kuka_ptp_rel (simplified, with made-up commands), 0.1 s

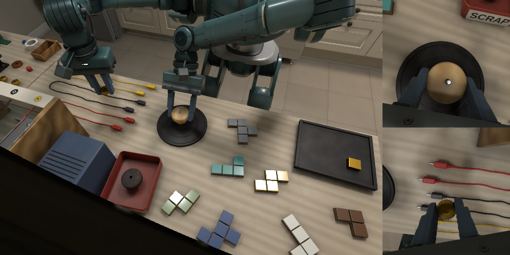R joints 103 53 -83 91 -82 107 -161, 480 -295 131, 1 1 -100, 36 -93 0, 25. L joints 119 -5 -111 99 -96 72 -71, 443 -86 55, 54 3 -84, 7 -100 1, 52. Torso joints 266. Base. Camera 794 107 555, -52 -24 -82, -35 94 -5

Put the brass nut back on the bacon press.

R: GRIP(0.0)
L: GRIP(67.8)
